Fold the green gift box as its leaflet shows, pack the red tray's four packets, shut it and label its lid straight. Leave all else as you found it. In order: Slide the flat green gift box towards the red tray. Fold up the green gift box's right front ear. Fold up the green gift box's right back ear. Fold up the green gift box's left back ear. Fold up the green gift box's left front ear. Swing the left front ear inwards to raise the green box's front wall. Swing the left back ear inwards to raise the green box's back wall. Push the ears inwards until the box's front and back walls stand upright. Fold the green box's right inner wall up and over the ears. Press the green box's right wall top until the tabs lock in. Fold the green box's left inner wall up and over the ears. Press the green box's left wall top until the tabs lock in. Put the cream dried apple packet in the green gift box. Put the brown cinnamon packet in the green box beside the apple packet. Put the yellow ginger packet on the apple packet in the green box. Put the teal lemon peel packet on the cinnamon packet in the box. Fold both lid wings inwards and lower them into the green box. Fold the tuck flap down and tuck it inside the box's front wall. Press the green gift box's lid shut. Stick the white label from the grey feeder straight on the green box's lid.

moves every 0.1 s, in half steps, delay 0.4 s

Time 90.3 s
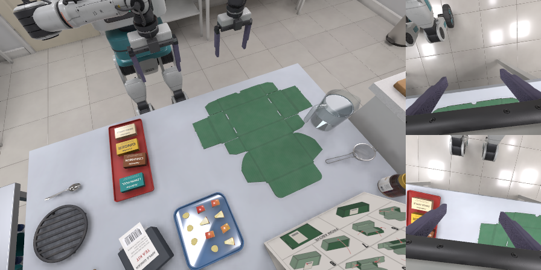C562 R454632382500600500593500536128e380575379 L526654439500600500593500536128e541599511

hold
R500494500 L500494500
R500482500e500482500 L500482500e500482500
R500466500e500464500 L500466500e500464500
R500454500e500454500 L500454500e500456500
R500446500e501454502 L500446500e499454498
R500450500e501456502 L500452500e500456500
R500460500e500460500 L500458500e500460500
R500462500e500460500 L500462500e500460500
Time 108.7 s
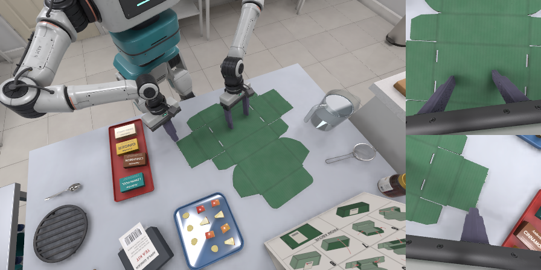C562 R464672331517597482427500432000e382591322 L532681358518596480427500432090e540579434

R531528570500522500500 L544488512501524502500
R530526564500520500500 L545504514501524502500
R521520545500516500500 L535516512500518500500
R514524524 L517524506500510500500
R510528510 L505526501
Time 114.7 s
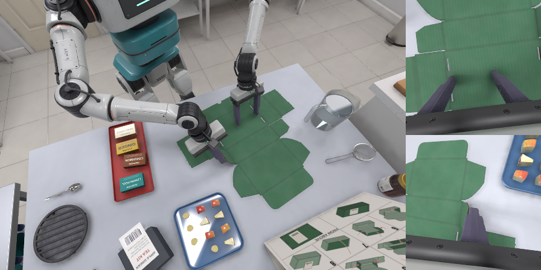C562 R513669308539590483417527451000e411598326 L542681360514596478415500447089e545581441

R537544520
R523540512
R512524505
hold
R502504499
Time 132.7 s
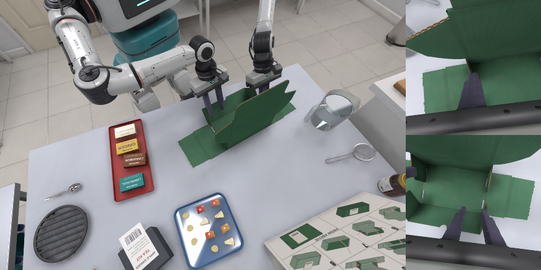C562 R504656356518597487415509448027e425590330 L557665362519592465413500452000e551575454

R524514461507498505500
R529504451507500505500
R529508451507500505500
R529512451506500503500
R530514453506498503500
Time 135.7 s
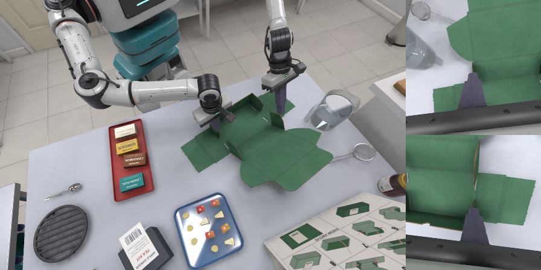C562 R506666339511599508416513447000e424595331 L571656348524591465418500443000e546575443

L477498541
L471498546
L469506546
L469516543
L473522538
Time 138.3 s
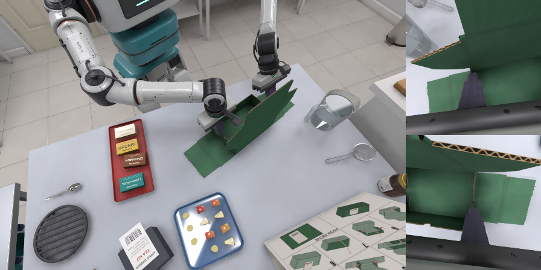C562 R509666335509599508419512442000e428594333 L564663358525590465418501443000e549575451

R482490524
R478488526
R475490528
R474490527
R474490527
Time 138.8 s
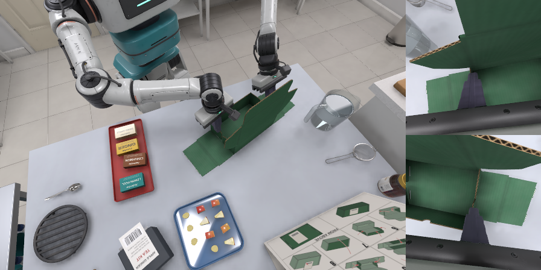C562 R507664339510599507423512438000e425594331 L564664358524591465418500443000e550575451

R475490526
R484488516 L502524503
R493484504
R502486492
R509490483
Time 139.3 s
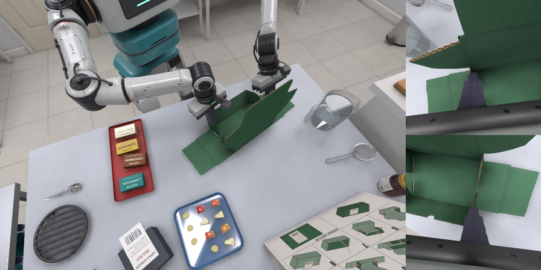C562 R501662346511599506422513439000e420593329 L563664358524591466418500443000e550575451

R510492485
R508496493
hold
hold
R504502500500500500514
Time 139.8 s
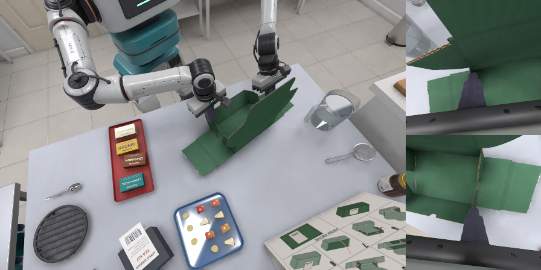C562 R501658345510599507422512438000e420592329 L564664358524591466418500443000e549575451

hold
hold
R506500499501500497500
L503524505
L502524503
R504502495 L499522503
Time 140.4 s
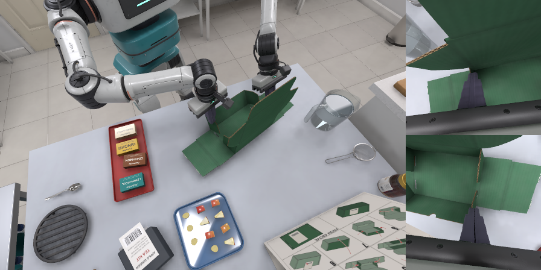C562 R501658344508599507423511438011e421591329 L564664358525591466418501443000e549575451

R508502491 L498522501
R510502490 L497522499
hold
hold
hold
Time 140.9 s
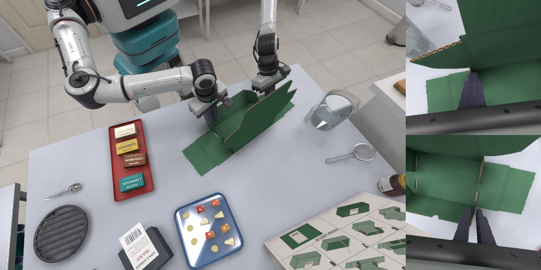C562 R502658344510599508423512438014e421591329 L563664358524591465418500443000e549575451

hold
R501502497500500500486
hold
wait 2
R502502499
hold
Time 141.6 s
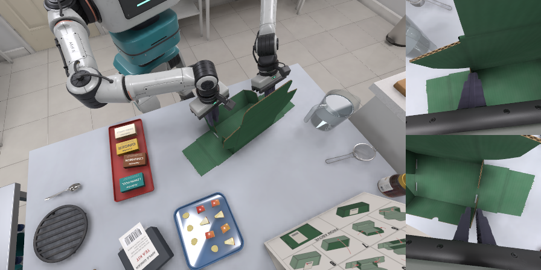C562 R503658343510599508423512438014e422591329 L563664358524591466418501443000e549575450

hold
R505508497500504500500
R507516496500506500500
R503518498
R502516499500502500500
R506516494
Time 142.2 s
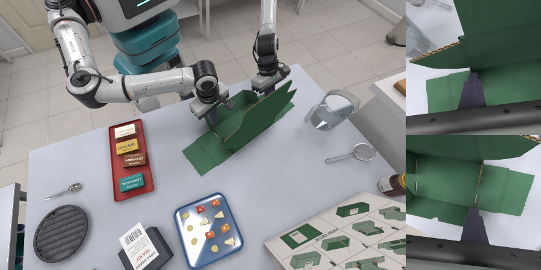C562 R503658343510599508423512438000e422591329 L563664358525591466418501443000e549575450

R509518488
R512522481
R517526477
R517528477
R518530478
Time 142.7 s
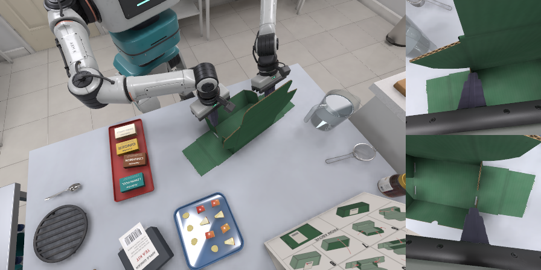C562 R504660342511599507421512440000e423592330 L563664358525591466418501443000e549575450

R516530479
R513530483
R509528488
R507524492
R503524498
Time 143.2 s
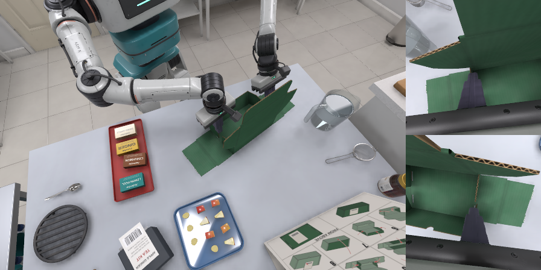C562 R509663336511599507421513440000e427593332 L563664358525591466418501443000e549575450

R501524502
hold
hold
L500508500502500503540
L499494503
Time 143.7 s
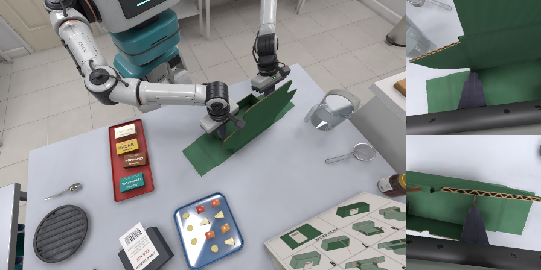C562 R511667332511599507421512440000e430595334 L563664358525591466418501443000e549575450

R498524501 L495492515501496502500
L488492528496494498500
L483502535493494495500e511480535
L481510532490498494500
L486522520488500491500
L493536508484500488500
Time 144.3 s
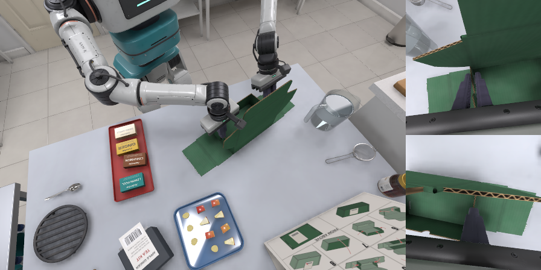C562 R512667333511599507421513440000e430595334 L562662359524591467419500442022e550574451

L502544496483500487500
L509546488483500487500
L511544482483500487500
L512540484484500488500
L507524489
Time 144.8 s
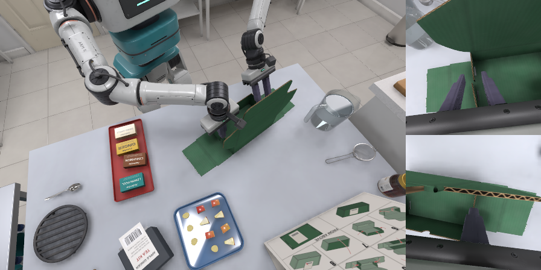C562 R512667333511599507421513440000e430595334 L558666366532585458420500440040e552574459

hold
L502502496
hold
L502504499500500500460
hold
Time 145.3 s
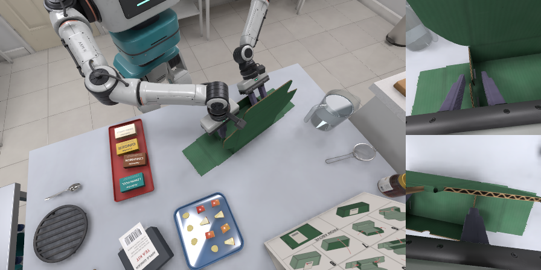C562 R512667333511599507421513440000e430595334 L560676363540575447420500439040e553586460

L502502499
hold
hold
hold
R497522499
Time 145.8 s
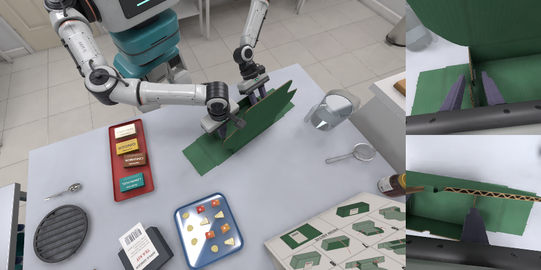C562 R512667333511599507421513440000e430595334 L560676363540574447420500440040e553586460

R497508499
R491492496 L499502498
R469474483494498501500 L484502500500496500500e498500492
R442458467485494497500 L465502504500492500500e495502482
R414470446476492495500 L450502505500492500500e494508481
R396490431473492493500 L446502506500490500500e492512477
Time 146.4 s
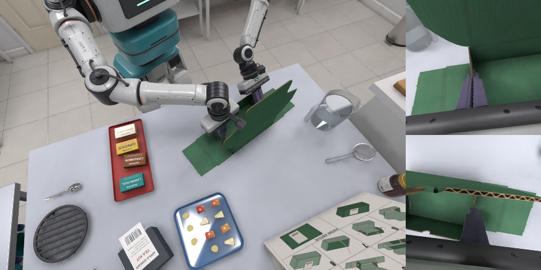C562 R512667333511599507421513440000e430595334 L560676363540574447420500440002e553586460

R395506422474492492500 L449502504500490500500e492512477
R403512419477492492500 L456502504500492500500e491508475
R418522425483496494500 L476502502
R434526429490498494500
R443530433493500495500e441500502
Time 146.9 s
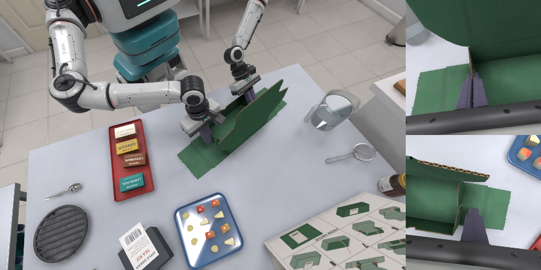C562 R494660321514599491424505435000e410590324 L551676364544574449424500435003e551587456

R449530439493500495500e449502504 L500502500
R462522453495500496500
R473516469498500497500
R487506485
hold
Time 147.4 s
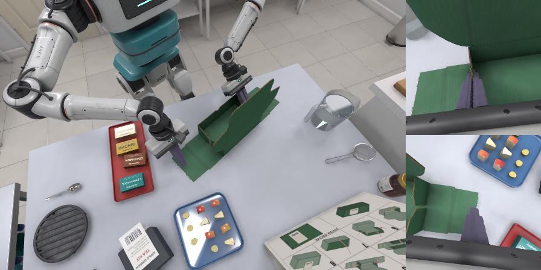C562 R473666301521595478427500432000e384591322 L546676365546574451427500432002e550588452

hold
hold
hold
hold
R501498502
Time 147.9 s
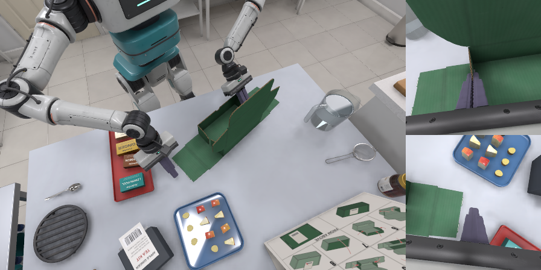C562 R466669294524594475427501432000e378592323 L545676365546574451427500432002e550588452

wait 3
R499518498500500500540 L500506500
R495536496 L500508500
R494546494 L500512500
R495544496 L500514500
R499542498
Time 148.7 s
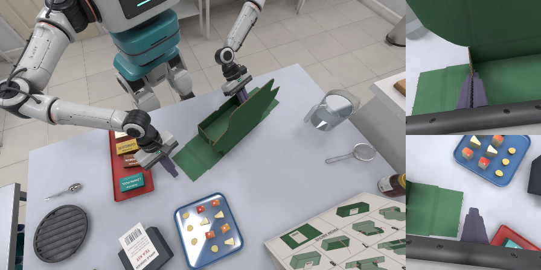C562 R467669294524594475427500432000e378591323 L545676365546574451427500432002e550588452

R503534501
R512520509
R518506515
R518498515502500496500
R513490511508500493500
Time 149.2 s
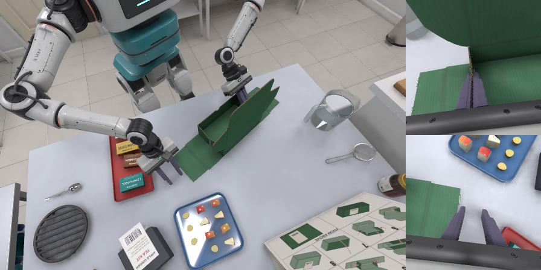C562 R465679293524594475427500432040e379596323 L545676365546574451427500432002e550589452

R509480504512500489500
R511474507514498485500
R516470512517498481500
R522470518519500477500
R526472522521500476500
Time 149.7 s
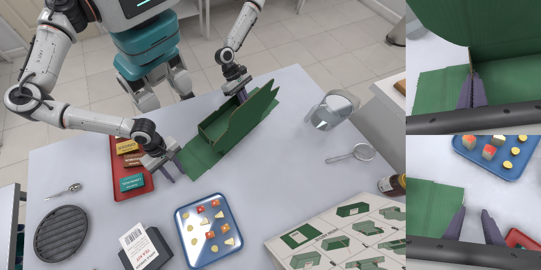C562 R467680295525594477427502432039e380597323 L545676365546574451427500432002e550589452

R529476527520498479500
R534482531519498480500
R539492535516500484500e500500500
R539510535514500488500
R536518530510500490500
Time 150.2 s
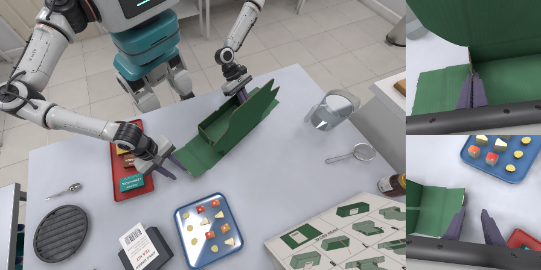C562 R470673297540591490429525434038e373595324 L546676365546574451427500432002e550589452

R527530524507500492500
R521536520506500494500
R516528516504498495500
R514512513
R514484513502500499500
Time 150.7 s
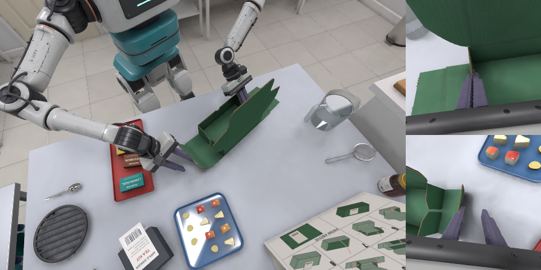C562 R478672305552585502434542438039e373597325 L546676365546574451427500432002e550589453

R519458517
R529446527
R542450538
R551462545
R553474548
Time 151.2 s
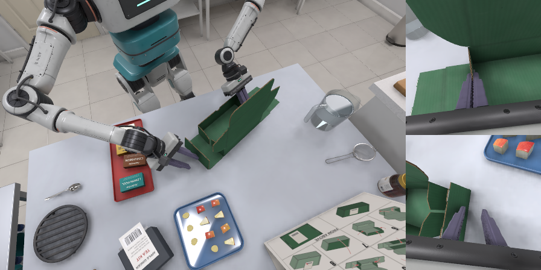C562 R482675309556583505436547440039e375600325 L546676365546574451427500432002e550589453

R557490551
R556504549
R549516537496500505500
R540524521493500511500
R527532510485500518500
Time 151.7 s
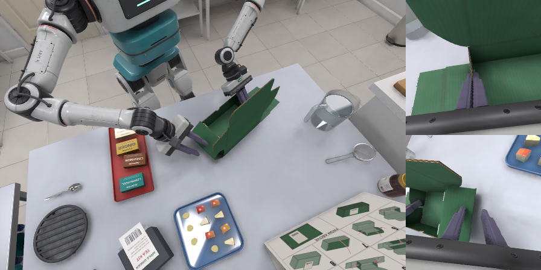C562 R493664319556583505435547440040e382597323 L546676365546574451427500432002e550589453

R511538503477500525500e565488504 L500514500501500502500
R502538499475500528500
R500536496475500528500
R494538494475500528500
R494534494477500525500
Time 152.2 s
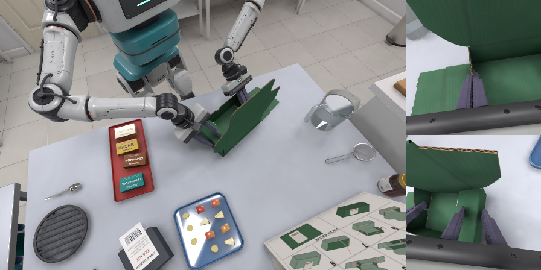C562 R504666327550586500433539437041e396598323 L546676365546574451427500432003e550589452

R497518495486500515500
hold
hold
R499504494498500504460
R498504492496500505500
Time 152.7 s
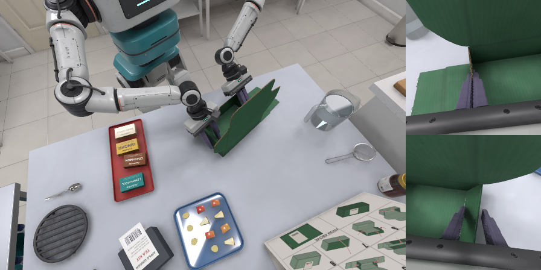C562 R504675328529594480428507431040e413596327 L546676365546574451427500432002e550589453

R497504490496500505500
R496504489
hold
R497500495498500501500 L502514503
R501500497
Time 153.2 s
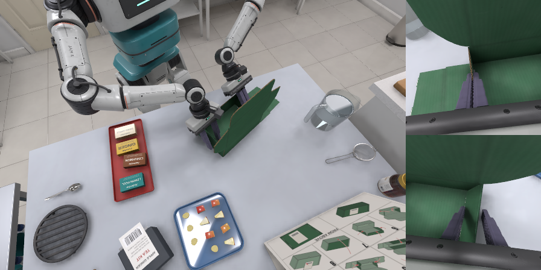C562 R504675327525594477428502431041e416596327 L546676365546574451427500432002e550589452

hold
R502502499
hold
hold
hold
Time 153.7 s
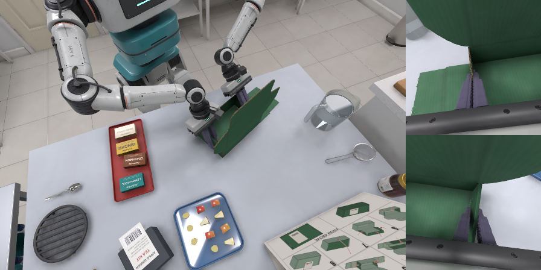C562 R503676326524594475427500431014e416595327 L545676364546574451427500432002e550589452

hold
L502514503501500502517
hold
hold
hold
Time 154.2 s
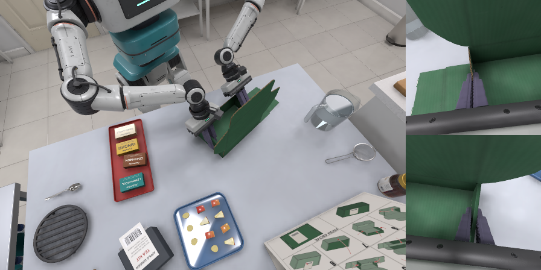C562 R503676326524594475427500431011e416595327 L545676364546574451427500432002e550589452

hold
hold
hold
hold
hold
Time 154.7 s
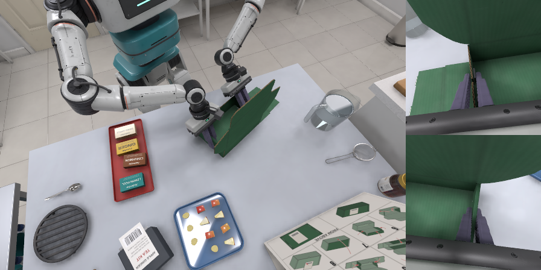C562 R503676326524594475428500431009e416595327 L545678365546575452427500431020e550590452

R500504500 L494492506
R500508500 L487480514
R500512500 L477462525
R500514500 L469448534
R500516500 L459440537500500500500e506468515
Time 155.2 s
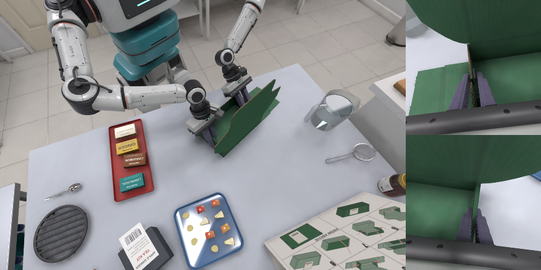C562 R503676326524594475427500431008e416595327 L546678365546574451427500432019e550590452

L453436534498500501500e505464509
L439448507494500501500
L425468474488498502500
L419482452483498503500
L422490448483498503500e466524429
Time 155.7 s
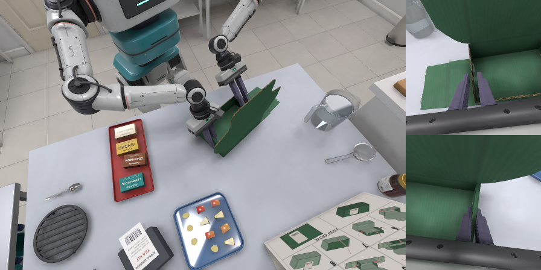C562 R503676326523594475427500431008e416595328 L538666372545574451427500432019e552584457

L437494455486500503500e465516439
L456496468489500501500
L477496481494500501500
L491500492
hold
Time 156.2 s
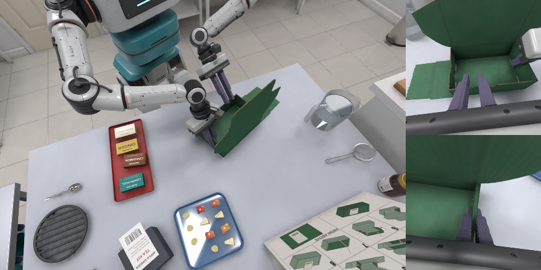C562 R503676326523594475427500431008e416596328 L519657366545569443428490432019e547585445

hold
hold
hold
hold
L500500500
hold
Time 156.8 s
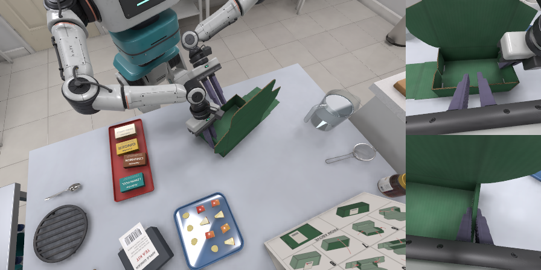C562 R503676326523594475427500431008e416595328 L512656362544566439428486432019e543587439

hold
L489500485496500500481
R503514501 L476502470492498502500
L458502450486498503500
L444502435483498503500
L443502433484502500500
L450504441488506495500e451504447
